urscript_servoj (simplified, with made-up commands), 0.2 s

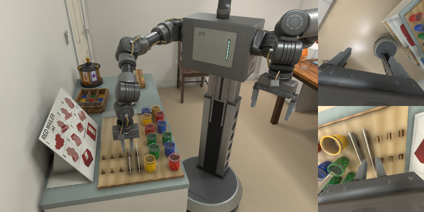R joints 90 5 -122 57 -63 17 101, 633 -144 91, 0 0 -100, 70 -71 0, 24. L joints 140 50 -126 128 -76 26 150, 408 352 358, 0 0 -100, -19 -98 0, 110. Torso joints 842. Base. Camera 1196 443 801, -69 -50 -52, -58 81 -1
right: servoj([1.5643, 0.0881, -2.1253, 0.9865, -1.0927, 0.2892, 1.7618])
right: rq_move(199)
left: servoj([2.4352, 0.8812, -2.1915, 2.2307, -1.3243, 0.4621, 2.6181])
left: rq_move(0)
set_torso([0.842])
set_base([0.000, 0.000, 0.0000])

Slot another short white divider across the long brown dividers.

right: servoj([1.5130, 0.0694, -2.1404, 0.9351, -1.0629, 0.2784, 1.7370])
left: servoj([2.4349, 0.8816, -2.1920, 2.2298, -1.3245, 0.4619, 2.6167])
